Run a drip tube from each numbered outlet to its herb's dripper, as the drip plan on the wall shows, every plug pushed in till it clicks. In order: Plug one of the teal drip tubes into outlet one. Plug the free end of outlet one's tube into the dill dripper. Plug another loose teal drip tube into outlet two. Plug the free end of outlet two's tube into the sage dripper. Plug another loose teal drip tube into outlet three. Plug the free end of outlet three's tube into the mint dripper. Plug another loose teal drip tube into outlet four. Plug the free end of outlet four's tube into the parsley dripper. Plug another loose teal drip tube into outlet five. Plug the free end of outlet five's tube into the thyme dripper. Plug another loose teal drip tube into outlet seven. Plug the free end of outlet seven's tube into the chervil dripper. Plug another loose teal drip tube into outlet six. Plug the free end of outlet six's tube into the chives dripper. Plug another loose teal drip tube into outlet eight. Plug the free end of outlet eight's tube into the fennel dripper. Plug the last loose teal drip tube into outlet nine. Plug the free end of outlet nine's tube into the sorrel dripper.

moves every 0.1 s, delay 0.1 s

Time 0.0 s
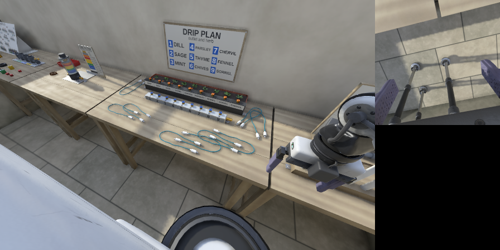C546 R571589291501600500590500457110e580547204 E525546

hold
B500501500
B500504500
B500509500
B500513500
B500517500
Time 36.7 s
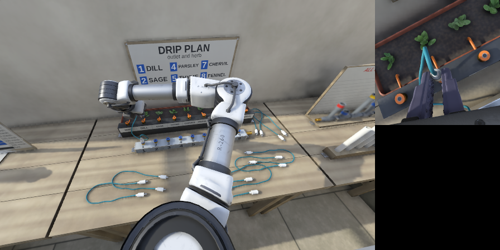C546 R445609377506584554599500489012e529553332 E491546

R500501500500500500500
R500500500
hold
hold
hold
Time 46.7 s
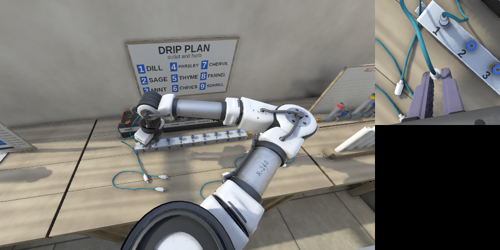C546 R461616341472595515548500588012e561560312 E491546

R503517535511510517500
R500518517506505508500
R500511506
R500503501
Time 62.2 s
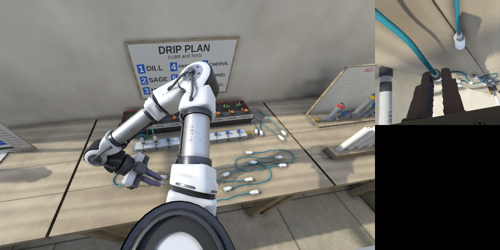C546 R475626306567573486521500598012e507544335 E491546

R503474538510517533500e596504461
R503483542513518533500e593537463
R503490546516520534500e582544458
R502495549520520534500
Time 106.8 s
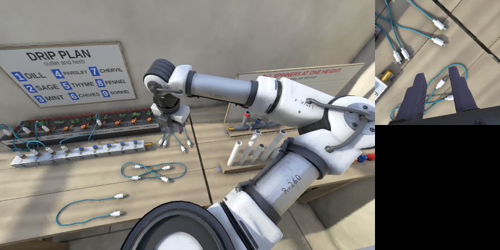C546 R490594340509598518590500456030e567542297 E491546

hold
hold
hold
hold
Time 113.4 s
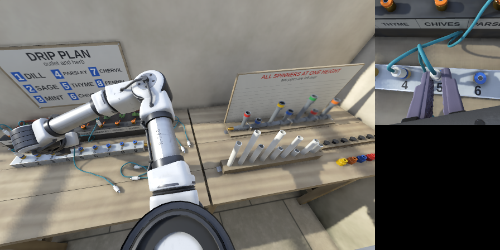C546 R379621342477583550591500541012e476549335 E491546

hold
R499501499
hold
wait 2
R500503502
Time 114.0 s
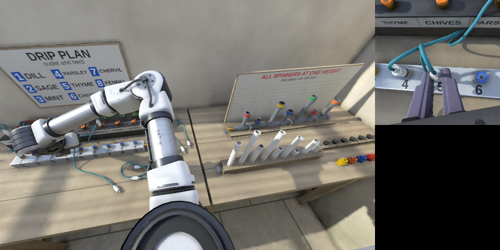C546 R379622342477583550591500542012e475549335 E491546

R500506503
R501508503
R501508501
R500511500
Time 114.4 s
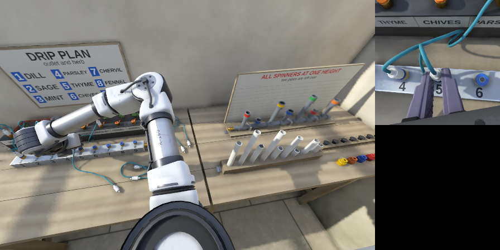C546 R379624343477583550591500542012e475551335 E491546

R500515500
R500519500
R500523500
R500523501
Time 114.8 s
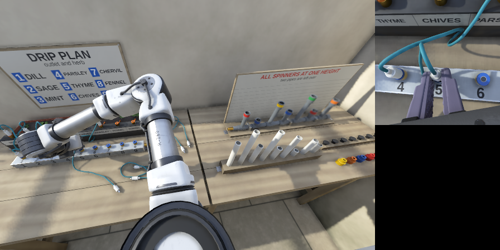C546 R378626343476582552591500541012e474552336 E491546

hold
R500510501
R500503500
R500501500
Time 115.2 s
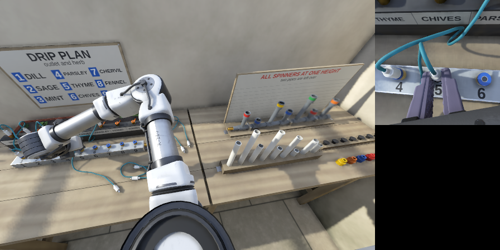C546 R378626343476582552591500541012e474552336 E491546

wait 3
R500501500499500500518
hold
hold
R500501500500500499500
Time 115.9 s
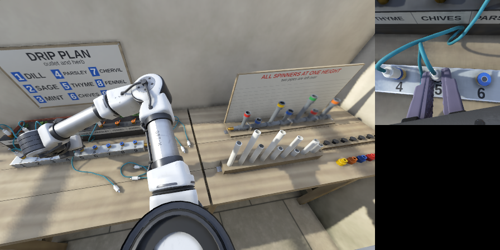C546 R379626343477583551591500542012e475552335 E491546

hold
hold
hold
hold
hold
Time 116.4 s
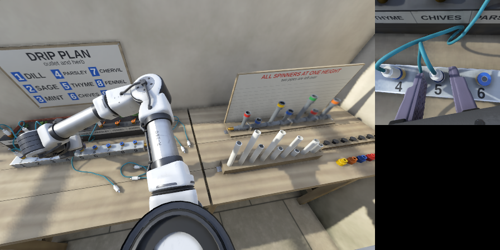C546 R379627343477583551591500542030e475552335 E491546

hold
R500500501
hold
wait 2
R504488493
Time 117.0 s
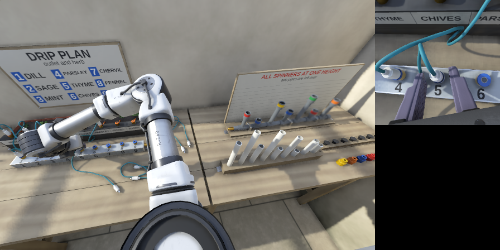C546 R379627343477583551591500542030e475552335 E491546

R509476486498500500500
R517468479491497496500
R527469475483494491528
R536478470475492487500
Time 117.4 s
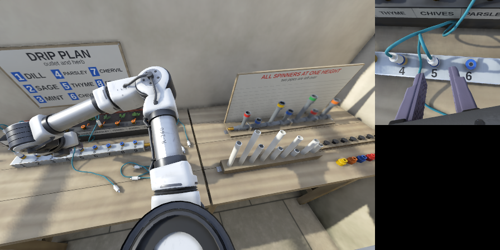C546 R384617336479588543590500544030e479547335 E491546

R542488467470490483500
R543495468468489480500
R542498469468489479500
R540499470468489477500
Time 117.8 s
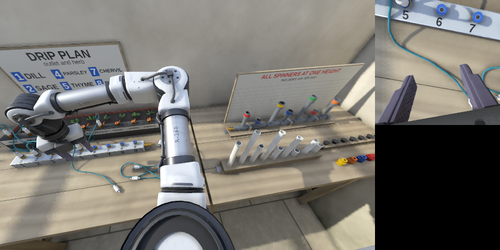C546 R401612323500600501583499556058e489547336 E491546

R540500471469489476500
R540504470471488475500e487515502
R541509470473488474500e483505499
R538519472475490474500e479501497
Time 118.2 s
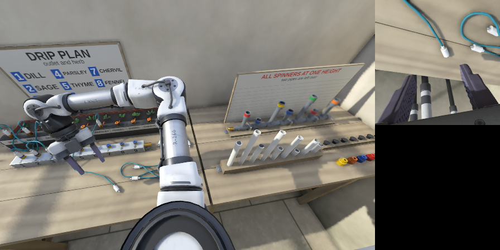C546 R418612310536586463572500569058e487555338 E491546

R532529476478491477500e477509498
R521531485485494484500e478510498
R510526493492497491500e483507498
R503515498e489502498
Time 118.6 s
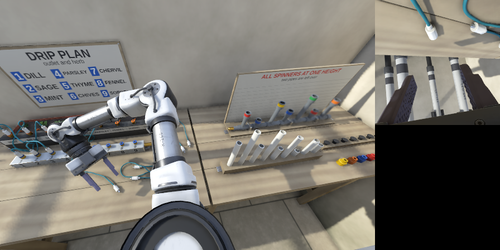C546 R430624302562559448564500577058e478557337 E491546

Re496500499
hold
hold
R501511501500499500474
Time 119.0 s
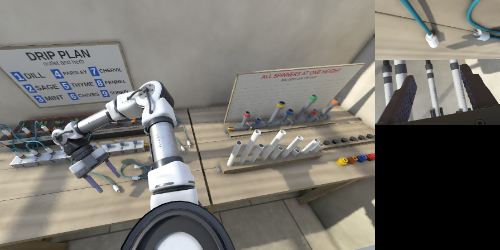C546 R430626302563557448564500577058e475558337 E491546

R501521501
R501526500
R501524500
R501518500
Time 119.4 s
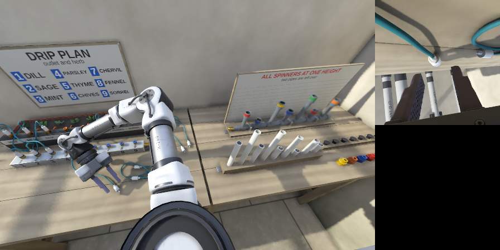C546 R431635302564557448563500578032e475563337 E491546

R500511501
R500505500
R500502500
hold
R500502500500500500468
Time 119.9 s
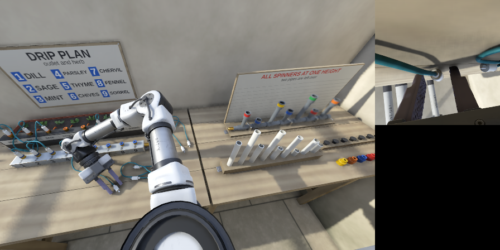C546 R431638302564557448563500578032e474566338 E491546

hold
hold
hold
hold
hold
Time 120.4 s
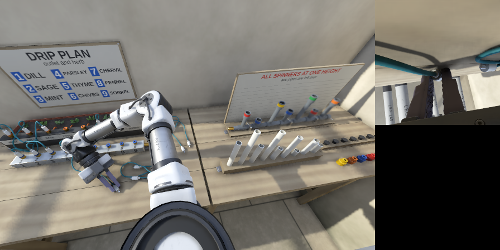C546 R431638302564557448563500578012e474566338 E491546

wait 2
R498488501502501502500e505488500
R495473504503502504500e508475499
R487459510507505508500
R479454516510507511500
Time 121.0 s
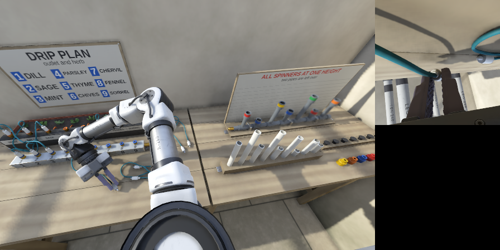C546 R430633303561560449564500577012e475562337 E491546

R473453521513509514500
R469456525515510516500e513460490
R464461528518512517500e510466490
R460467531520512517500e507483495
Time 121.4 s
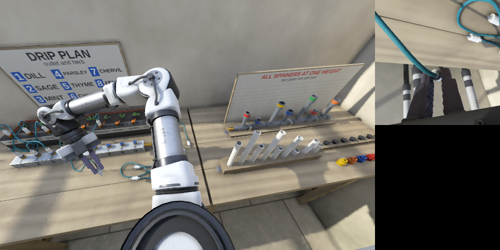C546 R419614312542579456573500568012e481545335 E491546

R456477536522513517500e502499500
R452487540524514517500e495507502
R449495541526514516500e487508501
R447500542527514515500e481507499
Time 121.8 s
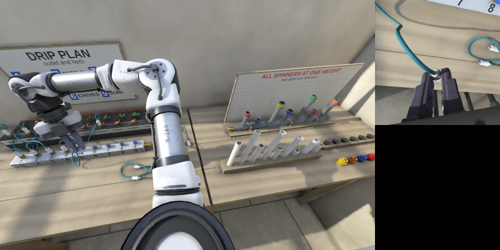C546 R403603325517595475583500555012e482542334 E491546

R447502542528514513500e475503495
R448502542527514511500e469505493
R449502541526513509500e464506490
R450504540524511508500e459507487
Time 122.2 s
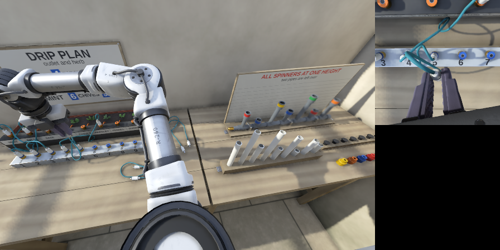C546 R378602345494598517594500534012e471544332 E491546

R451505539523510506500
R455508536520509505500
R472516523514506503500
R489524509508503502500
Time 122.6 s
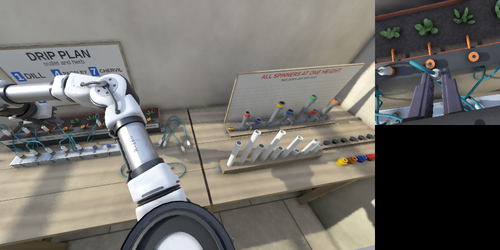C546 R358604362491587548598500519012e452548325 E491546

R498518502
R500508500501500500500
hold
hold
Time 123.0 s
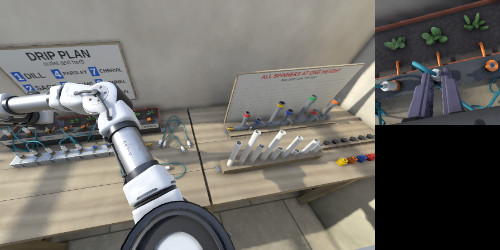C546 R355610364490583555599501516012e449551324 E491546

hold
hold
R501503500
R501505501
R501507501
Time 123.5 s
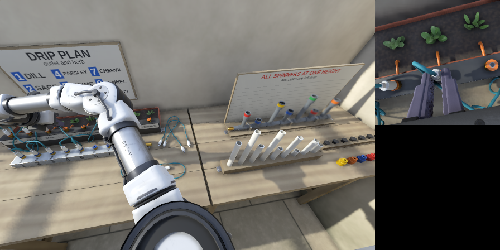C546 R355611364491583555599500516012e449552324 E491546

R500507500
R500510500
R500514500
R500518500
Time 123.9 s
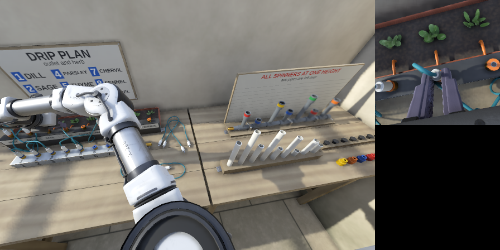C546 R355613364491583555599500516012e449553325 E491546

R500522500
R500522501
R500517500
R500510500
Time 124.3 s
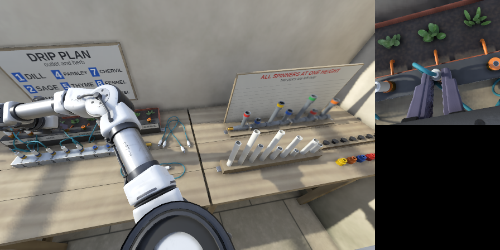C546 R355615365490582557599501516012e449554325 E491546

R500502500
R500501500
hold
R500500500
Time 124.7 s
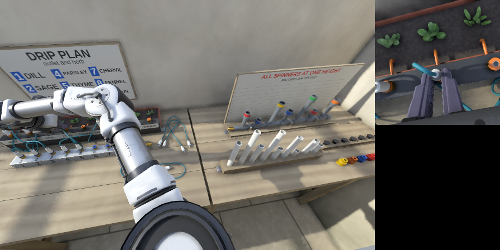C546 R356615364491583555599500516012e449553325 E491546

hold
R500500500500500500518
hold
hold
hold
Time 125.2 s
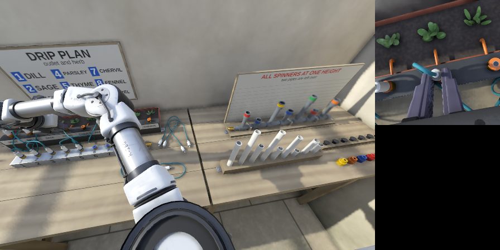C546 R356615364491583555599500516012e449553325 E491546

hold
hold
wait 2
R503487492
R508474484499500499500
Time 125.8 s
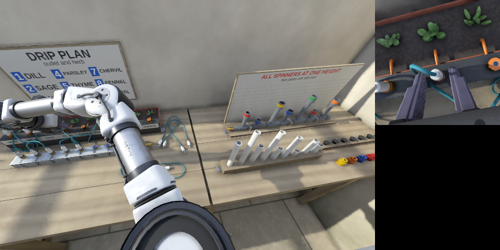C546 R356614364491583555599500516030e449553325 E491546

R521465482492499498500
R536466485484498497540
R551476488477497496540
R560488487472497494540
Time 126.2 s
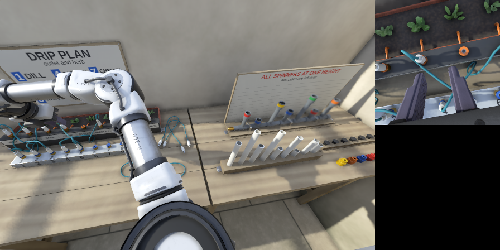C546 R367601357492591542598500518030e458545327 E491546

R563496487468497493540
R564499487466496492540
R565499487465496492540
R566499487464496491540
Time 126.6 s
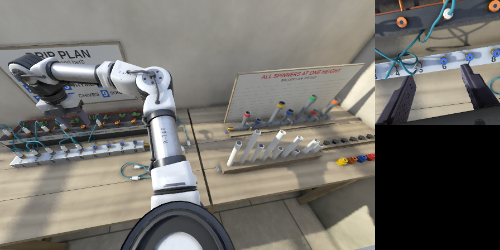C546 R393599351501600497597500523067e478547335 E491546

R566499488465496490533e530516508
R565500488467496490500e528501503
R564501488469496491500e530497500
R562504489473497492500e531501500
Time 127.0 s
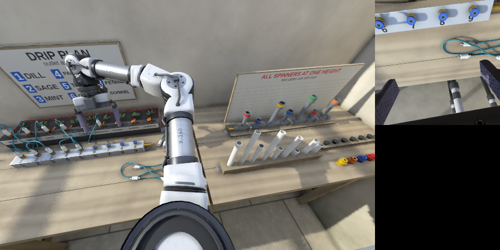C546 R421599345515586451596500529107e492552338 E491546

R549509492480498493500e524504500
R533512494487499495500e515499499
R517508497493499498500e506497499
R506503499
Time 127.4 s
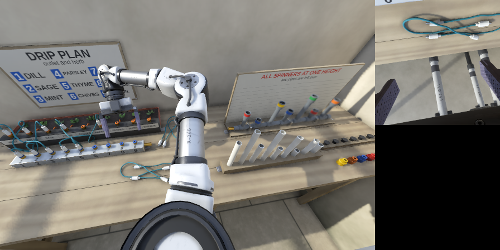C546 R439602342522569432595500531107e503552338 E491546

hold
hold
R512506491499495499460
R525512480498488499460
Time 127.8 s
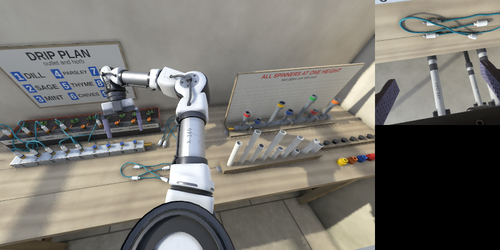C546 R440603341523569431595500532107e503551338 E491546

R537517471497480498460e519500498
R544519466496473497500e514488495
R547521463496469496500e511485494
R547521463496467496463e510495497
